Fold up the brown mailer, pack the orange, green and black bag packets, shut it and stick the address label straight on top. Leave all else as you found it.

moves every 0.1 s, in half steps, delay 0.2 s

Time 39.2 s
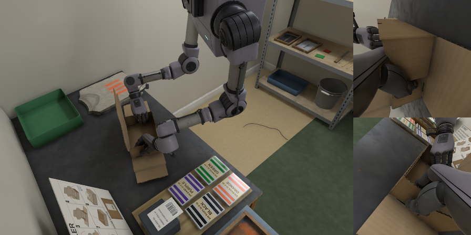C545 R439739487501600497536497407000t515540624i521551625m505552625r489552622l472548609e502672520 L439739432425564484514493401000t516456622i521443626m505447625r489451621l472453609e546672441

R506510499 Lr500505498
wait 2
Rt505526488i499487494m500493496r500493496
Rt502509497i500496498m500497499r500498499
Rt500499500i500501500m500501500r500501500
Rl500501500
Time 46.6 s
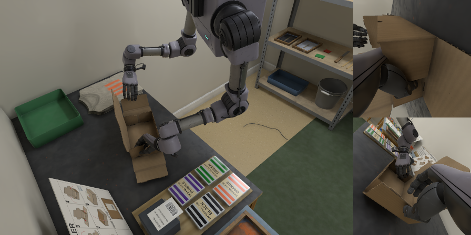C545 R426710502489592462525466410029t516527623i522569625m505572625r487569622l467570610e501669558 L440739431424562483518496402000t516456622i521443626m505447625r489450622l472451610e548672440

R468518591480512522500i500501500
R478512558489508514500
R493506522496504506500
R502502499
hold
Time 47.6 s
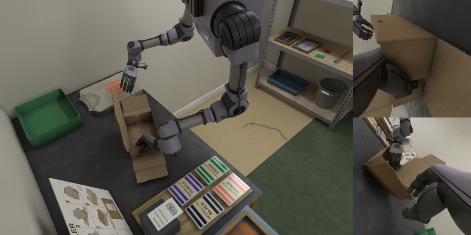C545 R416715524463577448524454415034t515522624i523572626m505571625r487572622l467572610e499658581 L440739432424562483519496402000t516456622i521443626m505447625r489450622l472451610e548672440

R509542464489504505500t500497500i500503500m500503500r500503500l499503500
R513528455486502498500t500498500i500502500m500502500r500502500l500501500
R516512452482500496500t500497500i500503500m500503500r500503500l499502500
R515502450478500493500t500495500i500504500m500506500r500505500l499505500
R517500449477500494500t500494500i500505500m500507500r500505500l499506500
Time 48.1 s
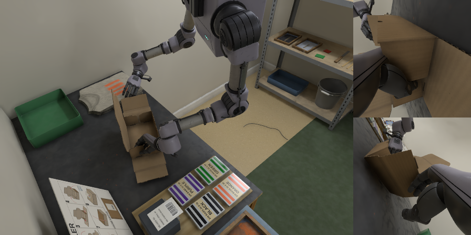C545 R418725515455567441522445420038t515520624i523574626m505573625r487574622l466574610e500663572 L440739431424562483519496402000t516456622i521443626m505447625r489450622l472451610e548672440

R517500449479500495500m500507500
R517502449484500495500r500502500
R515502445489500497500
R516504447m500499500
R517504446m500498500
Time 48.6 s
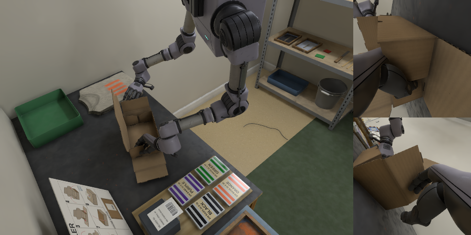C545 R422725501458558430519430431050t514515624i523578626m505582625r486579622l465580610e500667563 L440739432424562483519496402000t516456622i521443626m505447625r489450622l472451610e548672440

R517506446i500501500
R517506446 L504514500501502506500
R515506459i500504500m500499500
R511508477i501506500
R504506495500500500500
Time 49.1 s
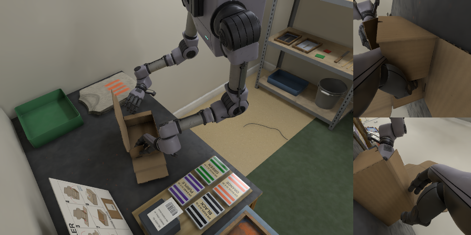C545 R425725488458557429519429432049t514514624i523577625m505580626r486580622l465580610e504670554 L439739432423562483519496402000t516456622i521443626m505447625r489451622l472452609e548672440

Ri500502500 L505514502
hold
Ri500500501
R504504495505500502500
R506508481515502508500i500498500
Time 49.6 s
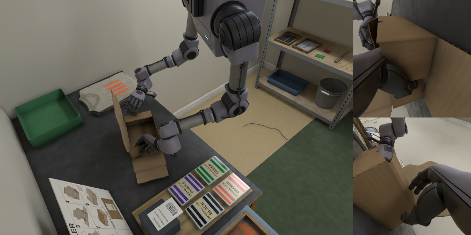C545 R426725486458557429519429432051t514514624i524582625m505579626r486580622l465580610e504671552 L439739431423562483519496402000t516456622i521443626m505447625r489450622l472452609e548672440

R506510472524504512500t501502500i500497500m500497500r500498500l500499500
R506510472527504513500t501503500i500499500m500499500r500495500l501496500
R503508480529504512500t501508499i500497500m500498499
R503510485528504511500
R503510489528502511500t500506499i500496499m500498499r500497500l501497500
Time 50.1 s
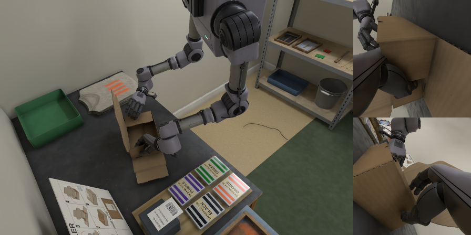C545 R426727482452564440523443421048t515516624i524581626m505578625r487576622l466577610e510672548 L439739431423562483519496402000t516456622i521443626m505447625r489451622l472452609e548672440

R503512492529500508500t501506500i500496500m500498500
R501516493529500508500m500498500r500498500l501497500
R501518493529500508500
R502518495529500508500t501505499i500498500m500498500r500499500
R503520496530500505500t501507499i500496500m500497500r500497500l500498500
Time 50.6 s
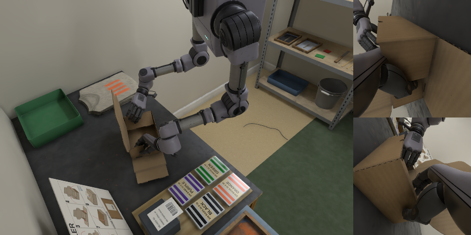C545 R426730481445572458526467409039t515521624i523576625m505575625r487573622l466573610e517673539 L439739431423562483519496402000t516456622i521443626m505447625r489451622l472452609e548672440

R503522501529500503500t501508498i500495499m500497500
R500524504530500505500t502509499i500495500m500497500l501497500
R501520506525500505500t502509499i500495500m500497500r500498500
Rt502508499i500494500m500497500r500498500l500498500
R504506503t501508499i499493499m500496500r500497500l501497500
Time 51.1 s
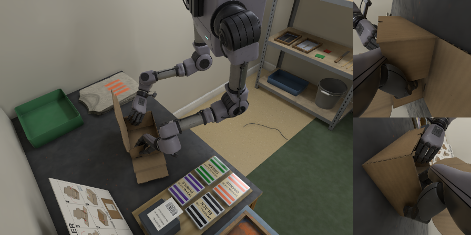C545 R425735482441577477528493404029t515528623i523573625m505571625r487570622l467570610e520673528 L439739431423562483519496402000t516456622i521443626m505447625r489450622l472452609e548672440

Rt501510498i499492499m500495500r500497500l501497500
Rt501511497i499492498r500497500l501497500
Rt502512497i499491498m500496499r500496500l501497500
R504504500497500499500t502514496i499491498m500495499l501497499
R504504500492500497500t503515496i499490498
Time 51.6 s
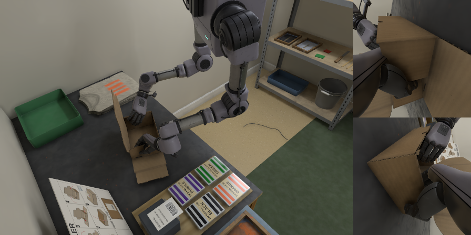C545 R425736482440578480527497404020t514532623i522568625m505566625r488565622l468566610e520673525 L439739431423562483519496402000t516456622i521443626m505447625r489451622l472452609e548672440

R504504503488500495500t503516495m500495499r500498500l500498500
R504504503486500494500t504518494i499489497m500494498
R504504503485498497500t504519494i499488497m500493498r500498500l500498500
R505504504485498497500t504520493i499487496r500496499
R504502503487500496500t505521493m500492497
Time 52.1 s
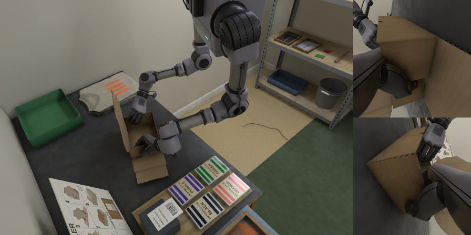C545 R425736483442577474527488404018t514533623i522567625m505565625r488563622l469563609e519673529 L439739431423562483519496402000t516456622i521443626m505447625r489451622l472452609e548672440

hold
Rt506522492i499487496r500494498
Rt506523491i499486496m500491496
Rt506524490i499486495m500490496
Rt507525490i499486495
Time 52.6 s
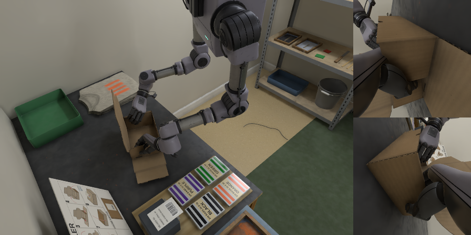C545 R425736483443576469527482405016t513534623i522566625m505565625r488563622l469562609e518673533 L439739431423562483519496402000t516456622i521443626m505447625r489450622l472452609e548672440

Rt507526489i499485495
Rt504516494i499491497m500494497r500496499
Rt501503500i500499500m500499500r500499500
Rt500499500i500501500m500501500r500501500l500501500
Ri500501500
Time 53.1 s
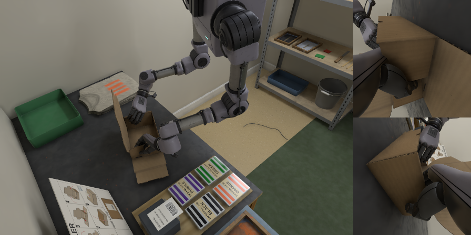C545 R425736483443576469527482405016t513534623i522565625m505565625r488563622l469562609e518673533 L439739431423562483519496402000t516456622i521443626m505447625r489451622l472452609e548672440

Rt500500499i500501500m500501500r500501500l500502500
Rt501500500i500501500m500501500r500501500
Rt501497500i500503500m500504500r500505500l499504500
Rt501493501i500504500m500505500r499507499l498507500
Rt502492501i500504500m500504499l499507500
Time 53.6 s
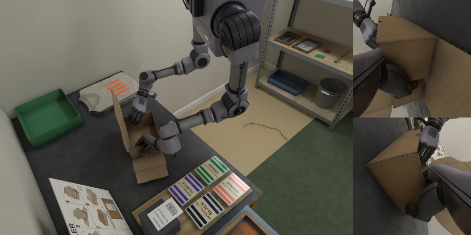C545 R425736483443576469527481406023t513531623i522569625m505567626r488565622l468563609e518673533 L439739431423562483519496402000t516456622i521443626m505447625r489450622l472452609e548672440

Rt501495501m500501500r500502500
Rm500499500
hold
R503502501503500501500
R502502499511500503500i500499499
